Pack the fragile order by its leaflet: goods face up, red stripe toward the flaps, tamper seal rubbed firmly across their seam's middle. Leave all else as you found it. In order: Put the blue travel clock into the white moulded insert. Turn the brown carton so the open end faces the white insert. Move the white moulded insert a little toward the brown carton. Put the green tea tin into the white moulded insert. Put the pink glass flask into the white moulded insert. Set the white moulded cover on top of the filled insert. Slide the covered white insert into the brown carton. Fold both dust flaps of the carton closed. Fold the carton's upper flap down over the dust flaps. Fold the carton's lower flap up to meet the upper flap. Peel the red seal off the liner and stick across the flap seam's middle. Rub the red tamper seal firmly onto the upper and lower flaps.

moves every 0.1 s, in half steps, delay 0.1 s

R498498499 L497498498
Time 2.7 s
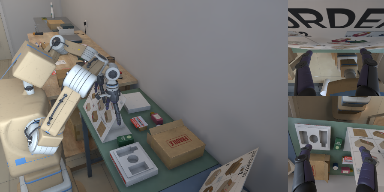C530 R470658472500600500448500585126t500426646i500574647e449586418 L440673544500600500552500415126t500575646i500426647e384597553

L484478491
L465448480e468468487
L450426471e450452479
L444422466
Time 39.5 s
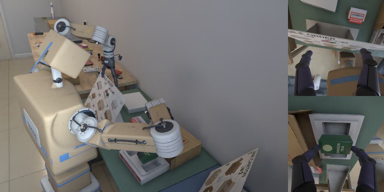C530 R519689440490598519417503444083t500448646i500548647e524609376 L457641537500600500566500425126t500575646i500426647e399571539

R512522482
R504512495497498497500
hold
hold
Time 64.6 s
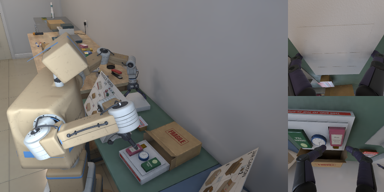C530 R497693459541587528443500582053t500465646i500535647e490607397 L493712595510597476592500540126t500594632i500408634e436625595

Rt500499501 Lt500496504
R497492497t500488501i500512500 L499486497
R499486497t500476500i500524500 L499466496t500495503
R494470485499500504500t500466500i500534500 L511450480t500495503i500506504
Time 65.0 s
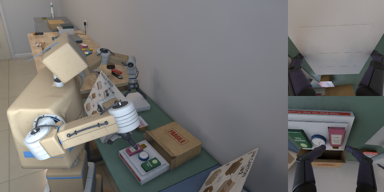C530 R497692459541587528443500582057t500462646i500536647e490607398 L493711595510597476592500540126t500594633i500409635e436625595

R486450466494500511500t500474500i500530499 L527442452
R478436446489500515500i500519499e481444445 L543440428500498500500
R477430437485500518500t500492499e467430440 L551440418500496500500
R475426437485500520500e460430438 L551442418500496500500
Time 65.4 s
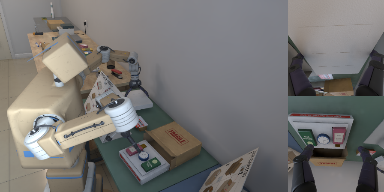C530 R494684453535590525443499582126t500429647i500572647e487599390 L498700587511597477591500540126t500592634i500410636e439620593

R472424433484500522500t500498499e459440435 L554440415
R472424433484500522500e462454439 L552440416500496500500i500506503e553458457
R474426434484500522500t500501500e462462445 L552440416
R479440449487500519500e464468463 L547444417500496500500
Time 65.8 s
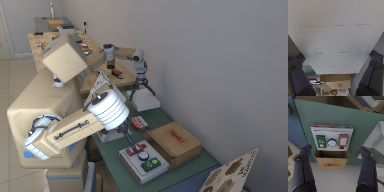C530 R489669440523596515443500582126t500425646i500574647e479587377 L510689570511597477590500543126t500592634i500411637e448613587

R486468472e478480484 L541450415t500496503e544464450
L533458410499496497500e537468453
L520466403e531476460
L504478400500496500500
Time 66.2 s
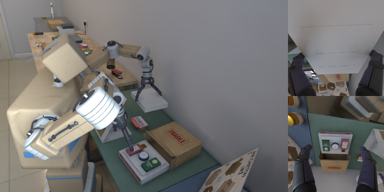C530 R486662433515598510443500582126t500426646i500574647e474582372 L519679553512597478589499545126t500591635i500412637e456606577

L493486394500496500500t500496502i500506503
L487492390
L483496389498498499500
L481496388498496499500
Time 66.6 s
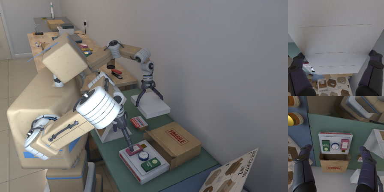C530 R486662433514598510443500582126t500426646i500574647e474582372 L519677532513597479588499548126t500590636i500412637e461604571

L481498388
L480498385498498499500e532490441
L481496388498496499500e532490435
L481496388
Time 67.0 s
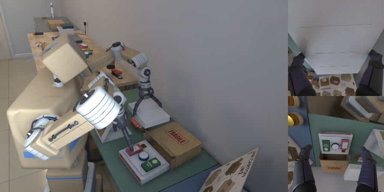C530 R486662433514598510443500582126t500426646i500574647e474582372 L516677509514597479587499550126t500590636i500413637e467603562

L481498388500496500500
L481498388
L481496388498498499500
L481496388498498499500
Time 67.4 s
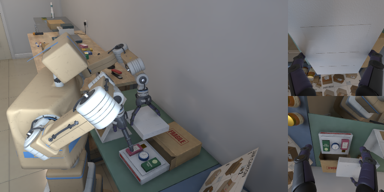C530 R486662433514598510443500582126t500426646i500574647e474582372 L512677486514597480585498552126t500590636i500413638e474602546

L480498390499496497500
L481498388501496498500
L482498391501496498500
L483506399
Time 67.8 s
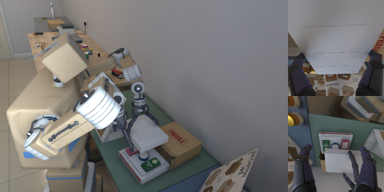C530 R486662432514598510443500582126t500426646i500574647e474582372 L509677463515597480584498554126t500590636i500413638e476602526

L486524417498496499500
L488548447
L493570477499496497500e508540475
L497572497
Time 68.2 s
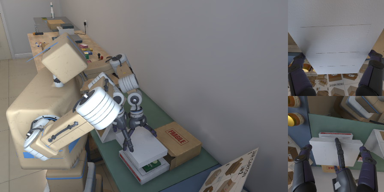C530 R486662432515598510443500582126t500426646i500574647e474582372 L506682446515597481583498556126t500590636i500414638e475606509

L497562503
L497540501
L497518501
hold
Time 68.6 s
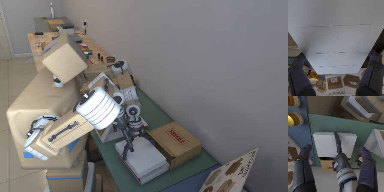C530 R487662432514598510443500582126t500426646i500574647e474582372 L506695445516597481582498557126t500590636i500414638e477613508

Li500505503
hold
hold
L497496503
R499498502 L496496507
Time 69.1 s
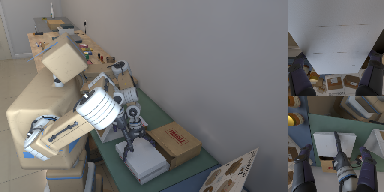C530 R486662432515598510443500582126t500426646i500574647e474582372 L506695445517597480582497557126t500590636i500414638e477613508

R501496503
L496498505
hold
R497498501
hold
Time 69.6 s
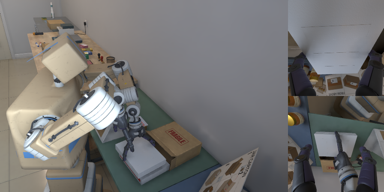C530 R487662432515598510443500582126t500426646i500574647e474582372 L506695446517597480582497557126t500589636i500414639e478613509

L499500504
L501504504498500499500
L500506506
L500508506496500499500
L501506509
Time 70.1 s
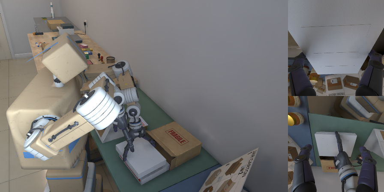C530 R487662432514598510443500582126t500426646i500574647e474582372 L506697446517596480582498557126t500589636i500414639e478614510

L503504509
L506502508
L508502507
L508500509t500496502i500503502
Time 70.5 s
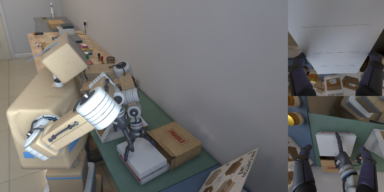C530 R487662432515598510443500582126t500426646i500574647e474582372 L508698448517596479582498557126t500589636i500414639e479615511

L508500509
L508498509
L508498509
L508500509501500498500
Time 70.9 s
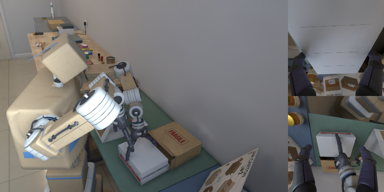C530 R487662432515598510443500582126t500426646i500574647e474582372 L510699449517596478582498557126t500588637i500413638e479615512

L504506506
L503508505
L501504504
hold
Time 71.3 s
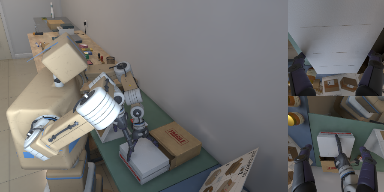C530 R487662432515598510443500582126t500426646i500574647e474582372 L511700450518596479582498557126t500588637i500413638e479616513

hold
Lt500498501
Lt500499501i500502501
Lt500501500i500499500
Lt500503498i500497498
Lt500505496i500495497
Lt500508493i500490494
L497498501t500507494i500492495
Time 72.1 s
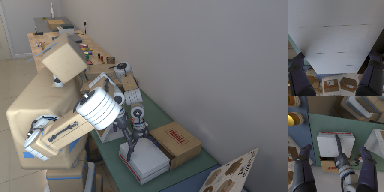C530 R487662432514598510443500582126t500426646i500574647e474582372 L511700450517596479582498557126t500591635i500410637e479616513

Lt500505496
Lt500503498
hold
R497498501t500498499i500502499
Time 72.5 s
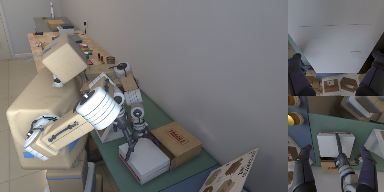C530 R487662432515598510443500582126t500426646i500574647e474582372 L511700450518596479582498557126t500598629i500403632e479616513

R497510501t500486491i500514491
R497528503t500479486i500521487
R499554504 L494488500
R501576504i500511492 L487476496
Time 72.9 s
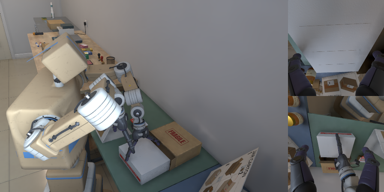C530 R487665432515598510443500582126t500414639i500584641e475583373 L511700450518596479582498557126t500599629i500402632e479616513

R503586505 L479462489
R501590504 L472452484t500498502i500502501
R501588504e536556525 L483448494497500501500t500488510i500512508
R501588504e532556524 L508448513t500488510i500512508
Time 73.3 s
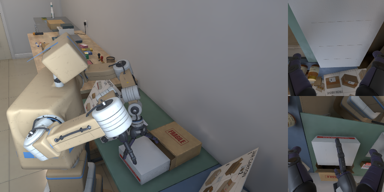C530 R488682433514599510443500582126t500404632i500595633e484593377 L508694448518596479582497557126t500598629i500403632e478612512

R500590506500500500500 L539460541494500504500t500487510i500511507
R500588506 L562480559492500506500t500487508i500511507
R504582508 L576494570490500505500t500488508i500514508
R508574509 L579498573490500505500t500489505i500513506
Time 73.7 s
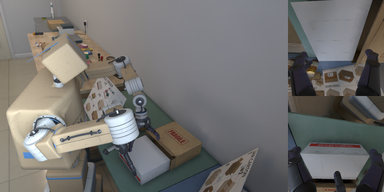C530 R488701434513599510443500582126t500404632i500594633e490606382 L514687454515596475582502557126t500583641i500415640e479609518

R506548506 L577498572492500506500t500492503i500513504
R501522503 L579498573492500506500t500492500i500511501
L578498570491500503500i500512501
L578500570491500503500t500496500i500505500e504524470
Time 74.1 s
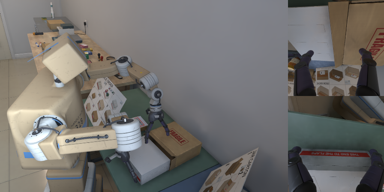C530 R490712435514599510443500582126t500404632i500594633e493615385 L531687468511594469582509557123t500571646i500431647e480612524

R498496499 L556498553t500493500i500505500
L524494523498500499500t500499501i500504501
Lt500502500i500501500
Lt500498500i500501500
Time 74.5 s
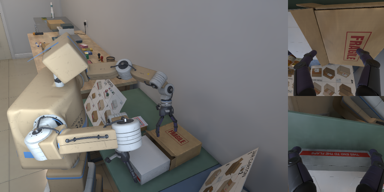C530 R490712435514599510443500582126t500404632i500594633e493615385 L543687478509593464582514556108t500564646i500439647e480615520

hold
Lt500497500i500499500
L494498500t500497501i500506501
L492498499t500500499i500501500
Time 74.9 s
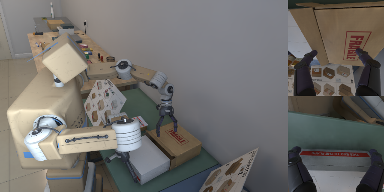C530 R490712435514599510443500582126t500404632i500594633e493615385 L543687478509593465582513556106t500562647i500440647e480615520

Lt500496500i500506500
Lt500500499i500497499
hold
hold
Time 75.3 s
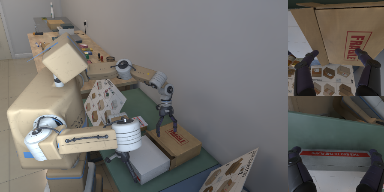C530 R490712435514599510443500582126t500404632i500594633e493615385 L542687478509593465582513556100t500560646i500444647e480615520

R505498504 L496506501
R512498508 L496514501500498500500
R515498511 L495520503
R515498511501500498500 L495518503
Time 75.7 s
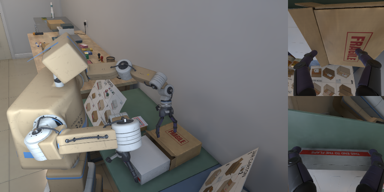C530 R491712436514599510443500582126t500404632i500594633e493615385 L543688478509593465582513556105t500561646i500440647e480616520

R517498512502498494500 L495510503
R520496515504498493500 L494502500
R522496516505500491500 L494502500500500500500
R524498517505502491500
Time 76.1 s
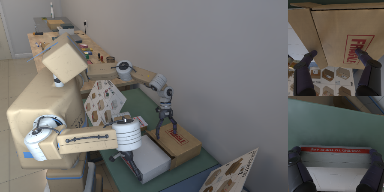C530 R495712438516598511442500582126t500404632i500594633e493616386 L543691478510593465581513557105t500561646i500440647e481617521

R522498516505500491500i500501499
R523496518505500491500
R527496520508500490500i500502499e501504504
R533498526511500487500e501504504
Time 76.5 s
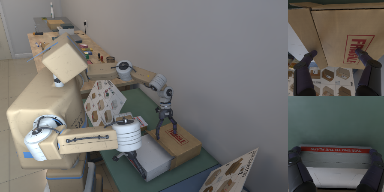C530 R500712442522597515443501582126t500404632i500594633e493617386 L543691478510593465581512557105t500561646i500440647e481617521

R540498531513500481500e502512501 Lt500499501
R544496534516500478500e503516499
R545496534516500478500e504524495
R548498533516500478500e505526497
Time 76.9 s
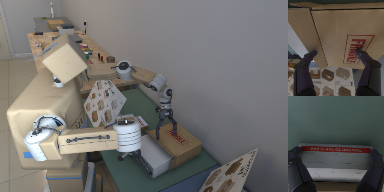C530 R509712448533592523443500582126t500404632i500596633e493618387 L543691478510593465581512557105t500561646i500440647e481617521

R549498536516500478500t500501499
R547498535516500478500
R549496536516500478500i500499500
R548498533514500477500t500499499i500499501 Lt500499500
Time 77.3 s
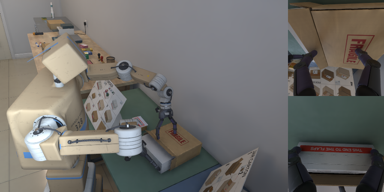C530 R519711455546583532443500582126t500405631i500597632e494623387 L543691478510593465581512557105t500561646i500440647e481617521

R547498535514500477500
R545498534515500480500e501526504
R542498531512500483500t500499500i500499501
R537496527508500488500
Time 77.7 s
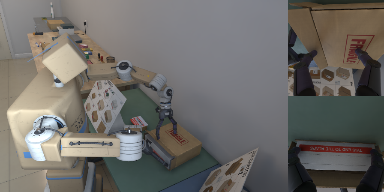C530 R530711463557572540443500582126t500404630i500596633e495629388 L543691478510593465581512557105t500561646i500440647e481617521

R530498525
R526496522503500497500
R513496511 Lt500500499
Rt500499500i500501499
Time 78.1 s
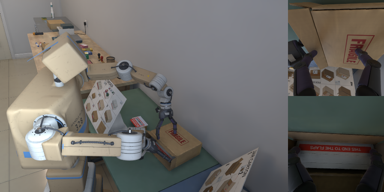C530 R537711468561567542443501582126t500403630i500595633e495631390 L543691478510593465581512557105t500561646i500440647e481617521

hold
Rt500501500 Lt500499500
R497498501t500501501i500499501 Lt500499501
Rt500502501i500498501
R487498494t500501501
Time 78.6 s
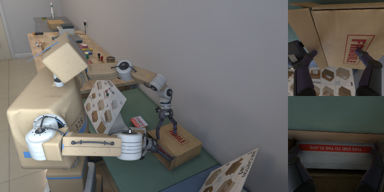C530 R538711468561567542443500582126t500403630i500596633e495632391 L543691478510593465581512557105t500562645i500440647e481617521

R469500479 L496500501
R456502468500502500500 L496500499
R448502466t500501501i500501499e499498477
R457500477500500500500e500494487
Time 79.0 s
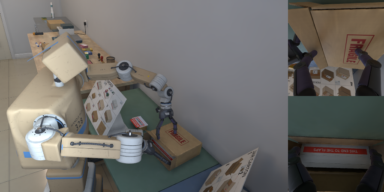C530 R532712464561567542443500582126t500404631i500594634e495632387 L543691478510593465581512557105t500561646i500440647e481617520

Re501500492
hold
hold
R498498499
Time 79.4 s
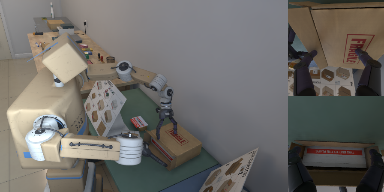C530 R528712462561567542443500582126t500405632i500594633e495631385 L543691478510593465581512557105t500561646i500440647e481618520

L496498501500500500500
Lt500499501
R497496501
hold
L493498502
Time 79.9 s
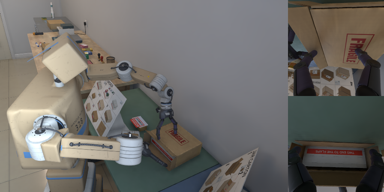C530 R528712462561567542443500582126t500405632i500594633e495631385 L543691478510593466581512557104t500561647i500440647e481618520

R498498499
R499498497 L493500502497500501500
R494498498 L491502501t500500499
R480498510500498500500 L491502501499502502500
R469498523500496500500
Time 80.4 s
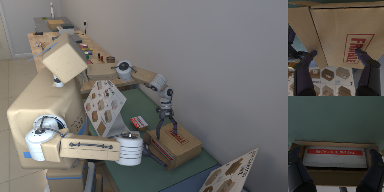C530 R528712461561567542443500582126t500405632i500594633e495631385 L543691478510593465581512557105t500561647i500440647e481617521

R471498537500496500500 L493502502499500502500
R483498543500496500500
R505498542
R522496529500500500500
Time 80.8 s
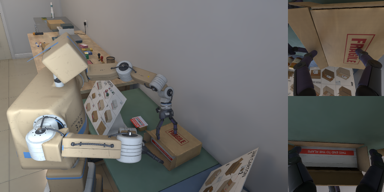C530 R523712468560567544441500581126t500405632i500594633e495633390 L543691478510593465582513556105t500562646i500440647e481618520

R523496508500506500500 Lt500499501
R517496487500512500500e498500506
R512498470500518500500e500500500
R512496466501520498500
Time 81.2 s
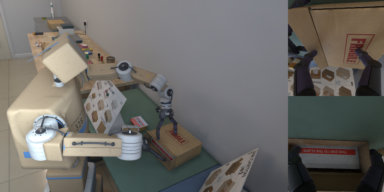C530 R527712470561567542444500583126t500405632i500594633e494634393 L543691478510593465582512556105t500561646i500440647e481618520

R515498467500524500500
R519498475500522500500
R518498483500516500500
R513496487
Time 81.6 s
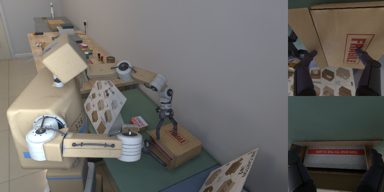C530 R531712463567567532457500590126t500405632i500594633e494635393 L543691478510593465582512556105t500561646i500440647e481618520

R499498477498494499500
R494498460498486499500
R498496449500482500500
R508496450500478500500e496474423
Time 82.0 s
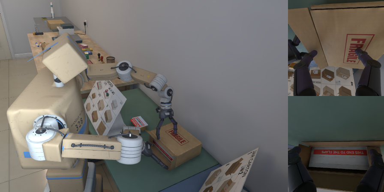C530 R532712459567567533455500589126t500405632i500594633e495634388 L543691478510593465582512556105t500561646i500440647e481618520

R520498471500470500500e494484430
R523496493502464501500e490504442
R508496513502472501500e494514468
R487496527503482499500e499510496
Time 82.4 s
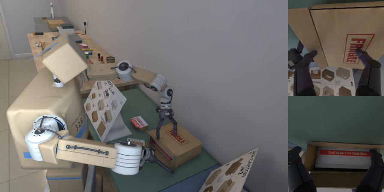C530 R536712452559567545439500579126t500405632i500594633e493631374 L543691478510593465582512556105t500561646i500440647e481618520

R476496534501490498500
R475498536500494500500
R483496539500494500500
R489498539 Lt500499500
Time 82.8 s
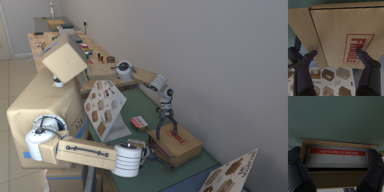C530 R533712458555567551432500573126t500405632i500594633e493632375 L543691478510593465582512556105t500561646i500440647e481618520

R494498536
R497496533500504500500
R505496523500516500500
R512500515501522498500
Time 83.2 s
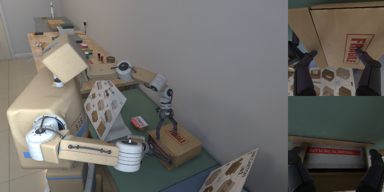C530 R531712466554567551431500573126t500405632i500594633e494634381 L543691478510593465582512556105t500561646i500440647e481618520

R518504502503522497500
R517504493504516495500
R509502492
hold
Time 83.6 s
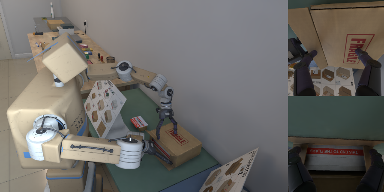C530 R535713466562565544442500582126t500405632i500594633e494637386 L543691478510593465582512556105t500561646i500440647e481618520

hold
hold
hold
R499498502
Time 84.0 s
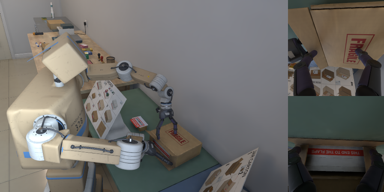C530 R535713466563564544443500582126t500405632i500594633e494637386 L543691478510593465582512556105t500561646i500440647e481618520

R503498503
R506498506
R506496506
R504496506
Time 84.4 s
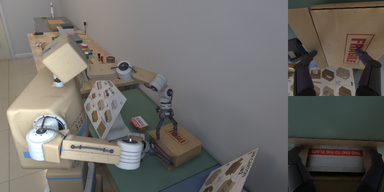C530 R536713467563564544443500582126t500405632i500594633e494637386 L543691478510593465582512556105t500561646i500440647e481618520

R498496499 L496498501500500500500
Ri500501499 Lt500499500
hold
L493498502
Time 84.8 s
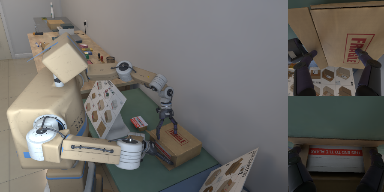C530 R537713467563564544443500582126t500405632i500594633e494637386 L543691478510593465582512556105t500561646i500440647e481618520

hold
Ri500502499
L493502502501500498500
R498498499500502500500 L491510501508500490500
